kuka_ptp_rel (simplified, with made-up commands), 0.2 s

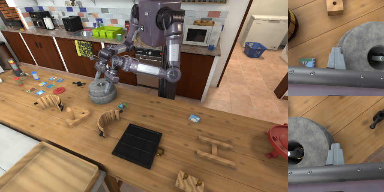R joints 16 15 -39 102 -13 -77 -133, 540 -41 106, 54 5 -84, 14 -99 3, 0. L joints 8 27 -33 112 -13 -83 -117, 508 151 107, 51 14 -85, 21 -98 -4, 0. Torso joints 849. Base. Camera 609 921 636, -35 -70 -62, -89 45 -1

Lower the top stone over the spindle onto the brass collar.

R: PTP_REL {A1 0.36, A2 0.25, A3 -0.64, A4 -1.32, A5 0.29, A6 1.18, A7 0.33}
L: PTP_REL {A1 0.43, A2 0.45, A3 -0.91, A4 -1.20, A5 0.27, A6 1.10, A7 0.59}
